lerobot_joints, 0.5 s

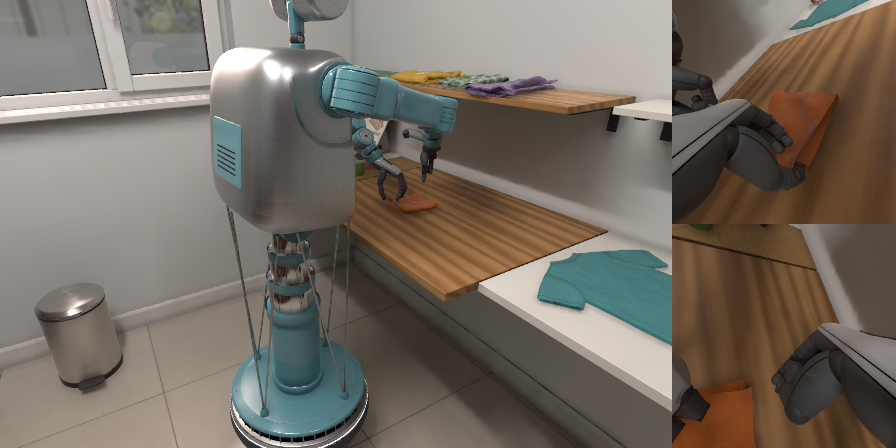R joints 81 0 -93 48 76 -56 18, 573 26 846, -25 -12 -96, 79 55 -27, 0, tips 21 44 81, 17 48 124, 6 44 74. L joints 102 20 -146 101 161 14 -42, 439 51 803, -14 -18 -97, -70 71 -3, 31, tips 15 -24 124, 21 -70 125, 4 -70 125. Torso joints 313. Base. Camera -500 -982 1328, 51 75 -41, 82 -57 -2
{"right_j1.pos": 81.1, "right_j2.pos": -0.3, "right_j3.pos": -93.0, "right_j4.pos": 48.3, "right_j5.pos": 75.8, "right_j6.pos": -56.5, "right_j7.pos": 18.2, "right_grip.pos": 0, "right_thumb_x.pos": 20.8, "right_thumb_y.pos": 44.0, "right_thumb_z.pos": 80.6, "right_index_x.pos": 17.3, "right_index_y.pos": 47.8, "right_index_z.pos": 124.2, "right_middle_x.pos": 6.3, "right_middle_y.pos": 43.8, "right_middle_z.pos": 74.1, "left_j1.pos": 102.2, "left_j2.pos": 19.5, "left_j3.pos": -146.1, "left_j4.pos": 101.2, "left_j5.pos": 161.5, "left_j6.pos": 14.2, "left_j7.pos": -41.5, "left_grip.pos": 32, "left_thumb_x.pos": 15.5, "left_thumb_y.pos": -23.6, "left_thumb_z.pos": 124.3, "left_index_x.pos": 21.1, "left_index_y.pos": -69.7, "left_index_z.pos": 125.3, "left_middle_x.pos": 4.3, "left_middle_y.pos": -69.5, "left_middle_z.pos": 125.1, "t1.pos": 312.7, "forward.pos": 0.0, "left.pos": 0.0, "turn_left.pos": 0.0}

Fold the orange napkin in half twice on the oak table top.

{"right_j1.pos": 81.1, "right_j2.pos": -0.3, "right_j3.pos": -93.0, "right_j4.pos": 48.3, "right_j5.pos": 75.8, "right_j6.pos": -56.5, "right_j7.pos": 18.2, "right_grip.pos": 0, "right_thumb_x.pos": 20.8, "right_thumb_y.pos": 43.9, "right_thumb_z.pos": 80.9, "right_index_x.pos": 17.0, "right_index_y.pos": 47.7, "right_index_z.pos": 124.8, "right_middle_x.pos": 6.4, "right_middle_y.pos": 43.8, "right_middle_z.pos": 74.0, "left_j1.pos": 102.0, "left_j2.pos": 18.3, "left_j3.pos": -145.7, "left_j4.pos": 99.6, "left_j5.pos": 161.9, "left_j6.pos": 13.3, "left_j7.pos": -41.0, "left_grip.pos": 16, "left_thumb_x.pos": 15.6, "left_thumb_y.pos": -30.9, "left_thumb_z.pos": 124.3, "left_index_x.pos": 21.1, "left_index_y.pos": -59.9, "left_index_z.pos": 125.4, "left_middle_x.pos": 4.3, "left_middle_y.pos": -59.7, "left_middle_z.pos": 125.1, "t1.pos": 312.7, "forward.pos": 0.0, "left.pos": 0.0, "turn_left.pos": 0.0}
